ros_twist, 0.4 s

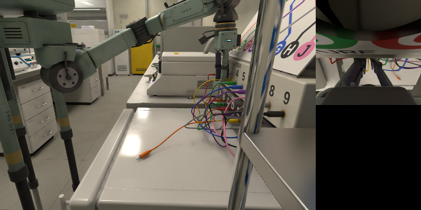R 779 74 182, 6 1 -100, 8 -100 0, 10. Base. Camera 638 -609 309, -12 94 -33, 99 13 0

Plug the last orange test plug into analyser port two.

twist: {linear: {x: -0.002, y: 0.000, z: 0.000}, angular: {x: 0.00, y: 0.00, z: 0.01}}
gripper: {position: 0.022}
cmd_vel: {linear: {x: -0.001, y: 0.000}, angular: {z: 0.000}}
